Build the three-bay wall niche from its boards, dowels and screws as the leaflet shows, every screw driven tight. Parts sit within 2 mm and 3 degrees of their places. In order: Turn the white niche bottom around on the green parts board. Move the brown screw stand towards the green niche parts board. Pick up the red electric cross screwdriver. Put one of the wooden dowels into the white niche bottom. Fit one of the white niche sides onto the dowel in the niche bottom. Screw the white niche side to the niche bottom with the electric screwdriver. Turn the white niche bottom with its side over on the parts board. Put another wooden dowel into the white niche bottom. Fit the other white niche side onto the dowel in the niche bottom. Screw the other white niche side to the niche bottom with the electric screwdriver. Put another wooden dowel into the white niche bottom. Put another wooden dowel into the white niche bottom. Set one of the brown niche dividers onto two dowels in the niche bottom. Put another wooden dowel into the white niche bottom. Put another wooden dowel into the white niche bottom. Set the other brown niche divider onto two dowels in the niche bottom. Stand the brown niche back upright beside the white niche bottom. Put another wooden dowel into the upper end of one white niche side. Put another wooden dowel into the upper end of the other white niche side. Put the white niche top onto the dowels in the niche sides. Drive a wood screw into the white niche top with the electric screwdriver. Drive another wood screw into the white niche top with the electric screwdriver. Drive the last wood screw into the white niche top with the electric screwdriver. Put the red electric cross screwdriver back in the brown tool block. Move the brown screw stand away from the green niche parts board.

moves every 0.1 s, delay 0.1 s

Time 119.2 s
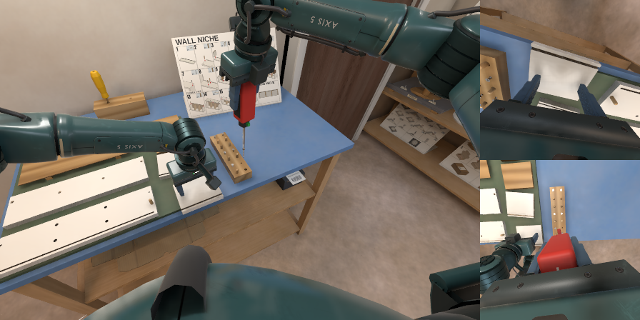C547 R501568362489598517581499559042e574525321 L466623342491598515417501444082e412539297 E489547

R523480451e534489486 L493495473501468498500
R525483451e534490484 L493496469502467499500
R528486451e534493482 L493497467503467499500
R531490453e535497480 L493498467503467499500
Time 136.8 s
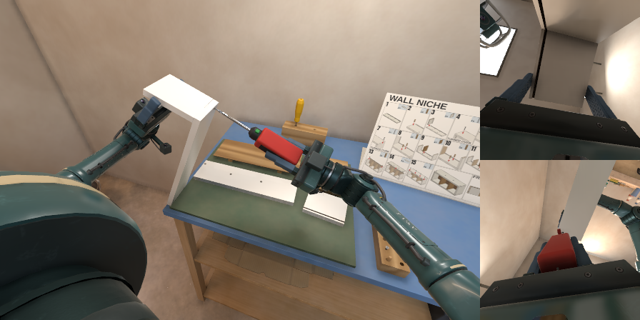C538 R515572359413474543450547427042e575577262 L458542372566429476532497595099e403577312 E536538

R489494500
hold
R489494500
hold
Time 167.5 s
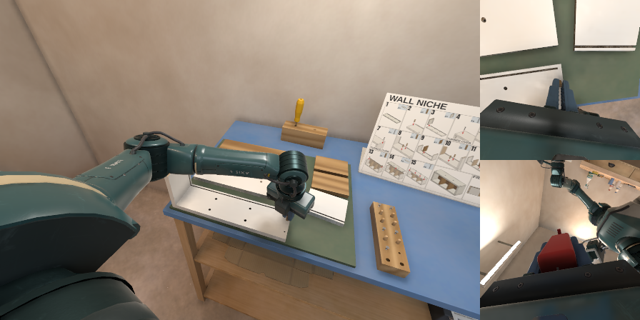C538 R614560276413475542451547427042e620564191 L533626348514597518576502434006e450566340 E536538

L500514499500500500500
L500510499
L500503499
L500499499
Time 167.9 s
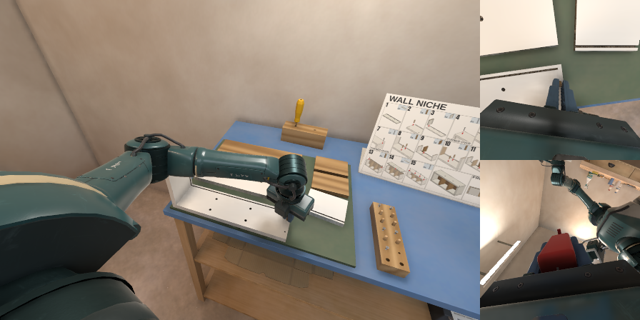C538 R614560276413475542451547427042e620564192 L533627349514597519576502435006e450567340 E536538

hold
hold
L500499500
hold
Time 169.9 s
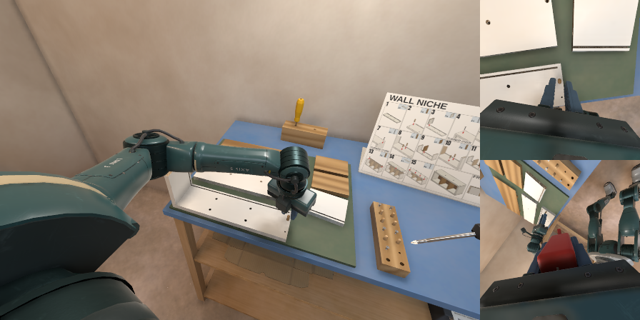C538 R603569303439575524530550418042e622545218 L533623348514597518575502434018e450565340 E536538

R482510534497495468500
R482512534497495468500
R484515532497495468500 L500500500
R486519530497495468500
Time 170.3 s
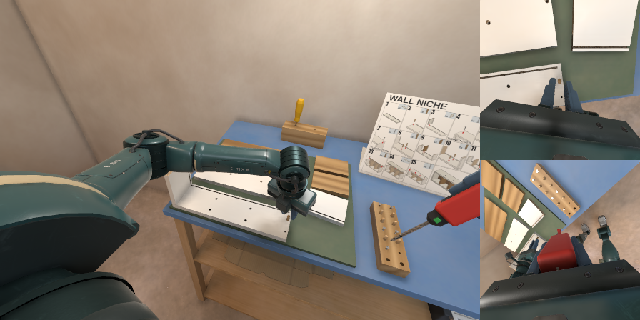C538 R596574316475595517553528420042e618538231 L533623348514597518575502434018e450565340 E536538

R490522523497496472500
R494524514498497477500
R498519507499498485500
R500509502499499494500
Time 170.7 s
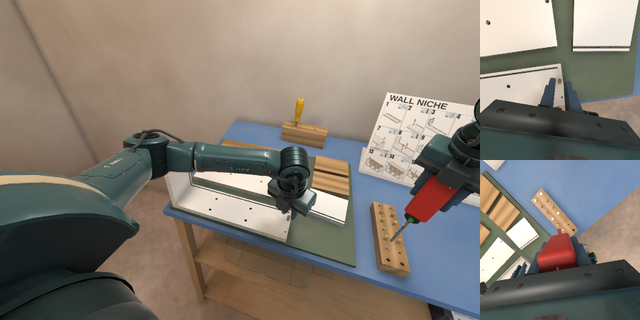C538 R593584325514598513564501423042e608534246 L533623348514597518575502434018e450565340 E536538

hold
hold
hold
R498504500500500500500
R498509501500500499500
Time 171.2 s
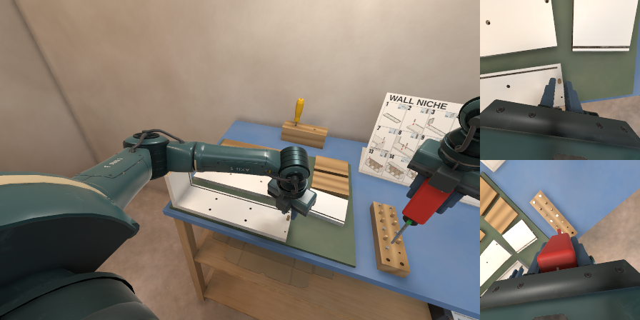C538 R593585325515598513564500423042e608535247 L533623348514597518575502434018e450565340 E536538

R498510501
R499507501
R499506500
R500505500
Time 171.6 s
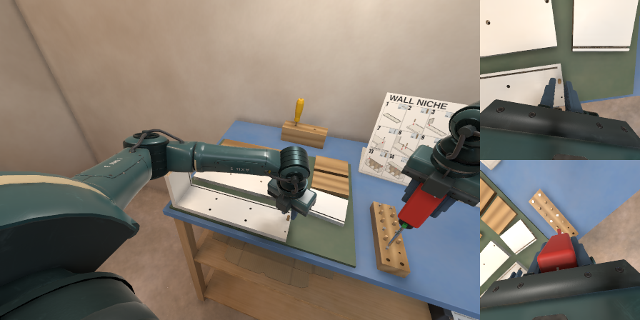C538 R592589326516598513564500423042e608536247 L533623348514597518575502434018e450565340 E536538

R500505500499500500500
R500506500
hold
hold
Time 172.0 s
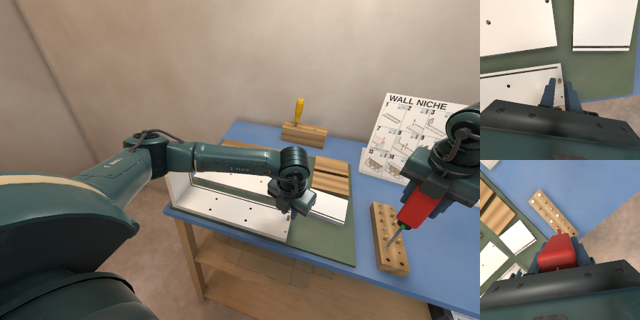C538 R592590326516598512564499423042e608537248 L533623348514597518575502434018e450565340 E536538

R500504499
hold
hold
hold
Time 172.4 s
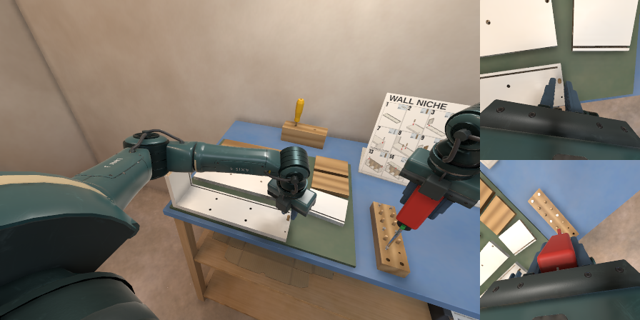C538 R592590326516598512564499423042e608537248 L533623348514597518575502434018e450565340 E536538

hold
hold
hold
R500501500
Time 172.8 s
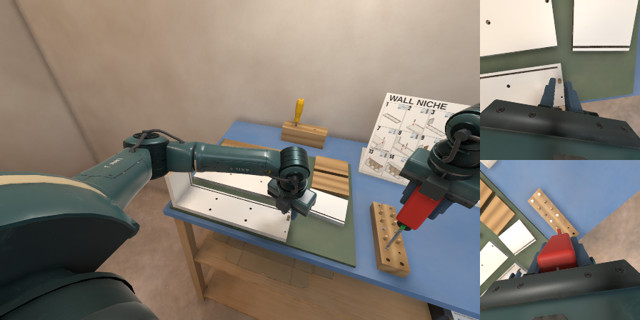C538 R592590326516598512564499423042e608537248 L533623348514597518575502434018e450565340 E536538

R500497500
R500492500
R499486500
R499482500
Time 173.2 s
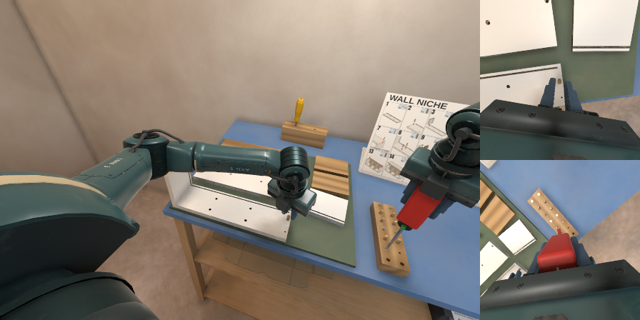C538 R592589325516598512564499423042e607536248 L533623348514597518575502434018e450565340 E536538

R500482500
R500479500
R499478500
R499485500
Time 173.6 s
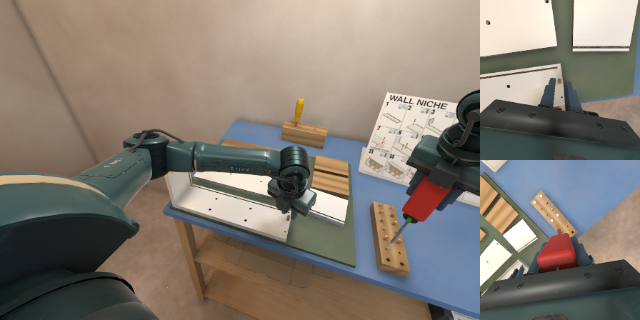C538 R592582325516598512564499423042e607533248 L533623348514597518575502434018e450565340 E536538

hold
hold
L505490502500500500540
L511479506500500500540
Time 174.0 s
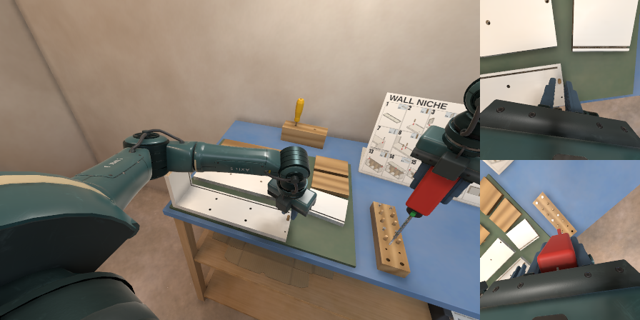C538 R592578326516598512564499423042e607531248 L533623348514597518575502434018e450565340 E536538

L524476512499497500536
L536479518499494500500
R500499500 L544486521498492501500
L545494522498490501500
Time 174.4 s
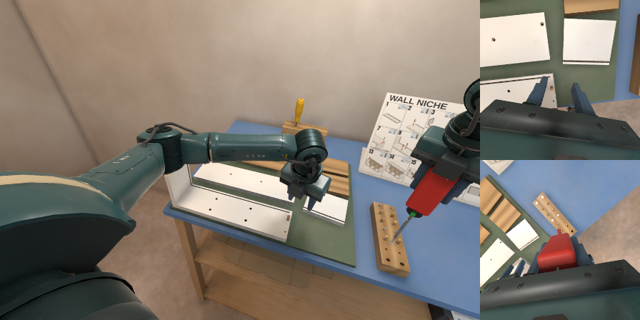C538 R592578326516598512564499423042e607531248 L545613354513598518579501439056e466561340 E536538

L545502522498489501500
L542509521498490500500
L531516515499493500500
L518519509500496500500
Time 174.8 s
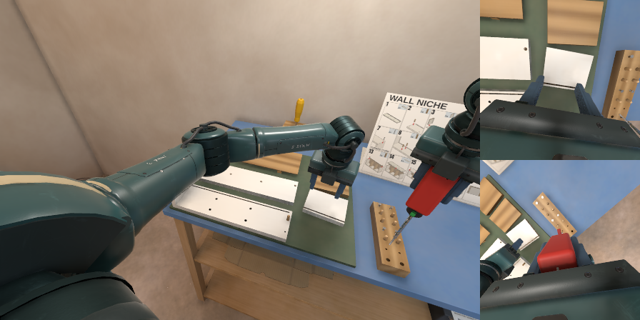C538 R592578326516598512564499423042e607531248 L562614362509599515587500450060e484559335 E536538

L508514505
hold
hold
hold
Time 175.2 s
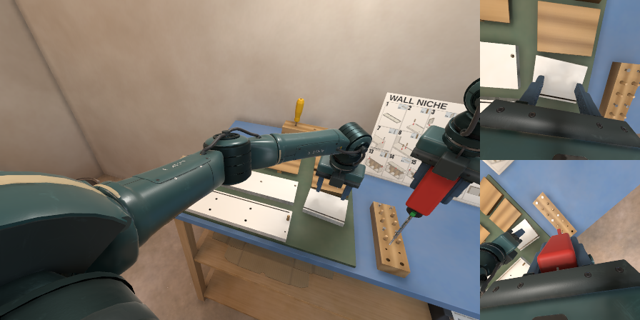C538 R592578326516598512564499423042e607531248 L567620364508599515588500453060e492560331 E536538

hold
L500510500
L500519500
L500522500
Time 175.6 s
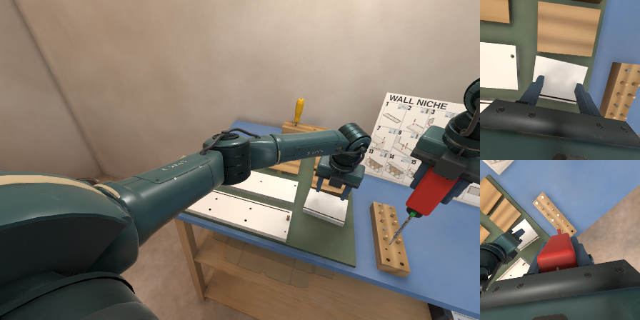C538 R592578326516598512564499423042e607531248 L567622364508599515588500453060e492562330 E536538

L499519500
L499514499501500499500
L498509496
L493505487
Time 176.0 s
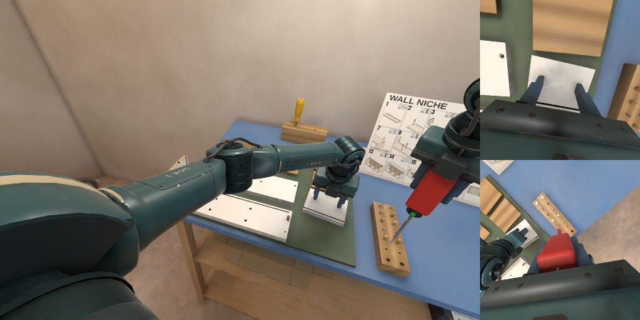C538 R592578326516598512564499423042e607531248 L566629364508598515588500453060e492564329 E536538

L489505479
L491505485
L495505494
hold
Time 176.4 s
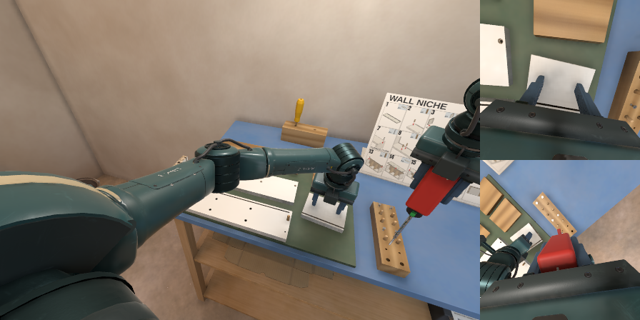C538 R592578326516598512564499423042e607531248 L564629359510598516588499453060e486566332 E536538

hold
L498496499499502501540
L498488499499505501540
L499485500500514498540
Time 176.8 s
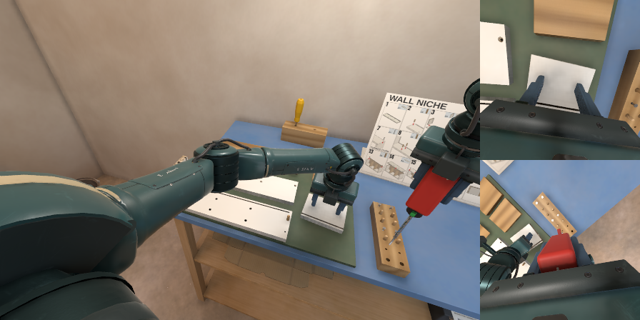C538 R592578326516598512564499423042e607531248 L563629358509598516588500452061e486566332 E536538

L499488500501523497540
L497491502501529496500
L496493502501531496500
L496495502501532495500
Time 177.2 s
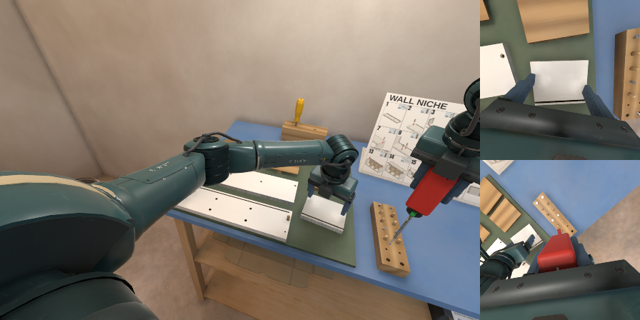C538 R592578326516598512564499423042e607531248 L562623359519597512565497424102e478564336 E536538

L496497501501532495500
L495497501501532496500
L494498501501532496500
L494498502501531495500
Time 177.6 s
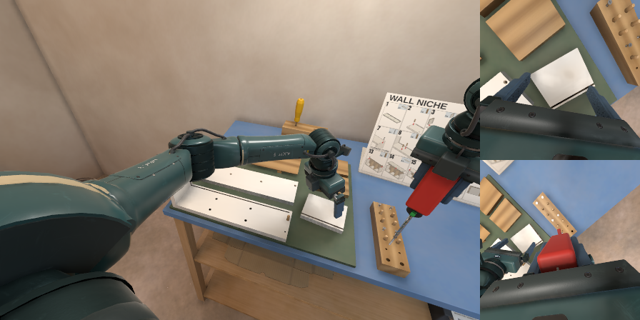C538 R592578326516598512564499423042e607531248 L561622359528596504528496404110e473564338 E536538

L494499501501532495500
L494501500502532496500
L495502500502531496500
L497503500501526496500
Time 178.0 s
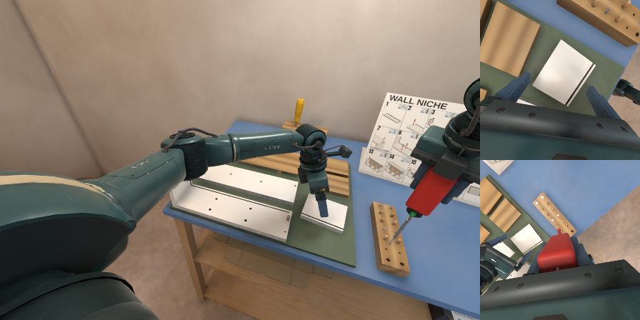C538 R592578326516598512564499423042e607531248 L558622360533594490475498403110e470564338 E536538

L498503499500519497500
L499502499500511499500
hold
hold
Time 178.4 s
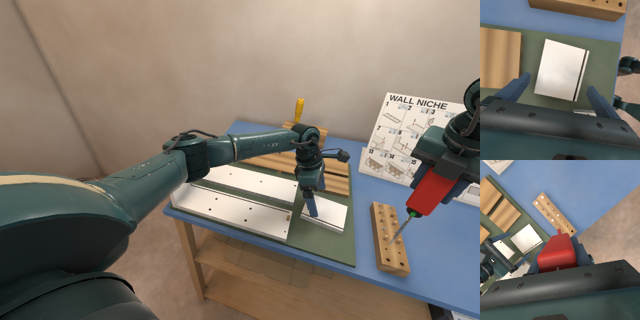C538 R592578326516598512564499423042e607531248 L557623360533593482453500412110e471565338 E536538

hold
hold
L499511500
L498522500501500499500
L498524500
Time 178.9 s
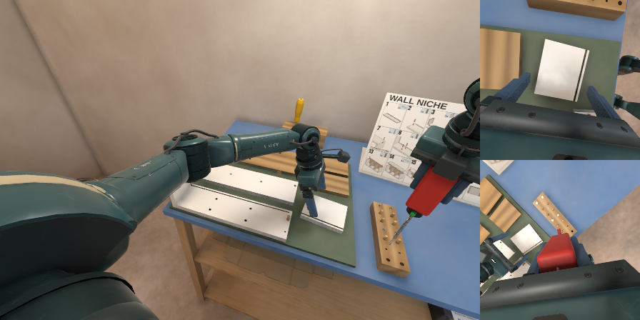C538 R592578326516598512564499423042e607531248 L557626360533593482453500412110e471567337 E536538

L499517500500501500500
L500510500
L500503500500500500500
L500500500
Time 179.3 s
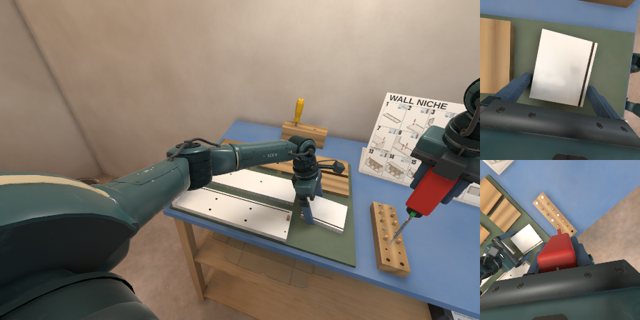C538 R592578326516598512564499423042e607531248 L557632360533593482452500412110e472569336 E536538

hold
L500500500500500500460
L500500500500500500460
L500500500500500500460
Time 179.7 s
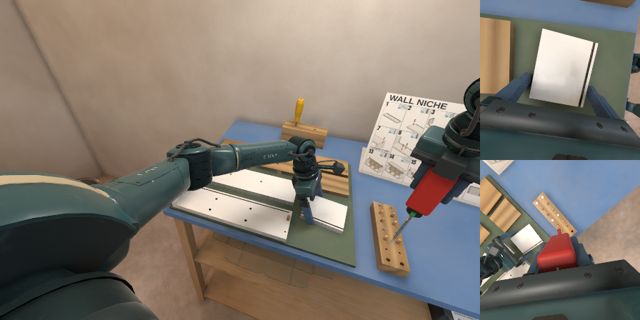C538 R592578326516598512564499423042e607531248 L557632360534593483453501412105e472569336 E536538

L500500500500500500490
L500500500500500500490
L499500500500500500490
L499498500
L500491500
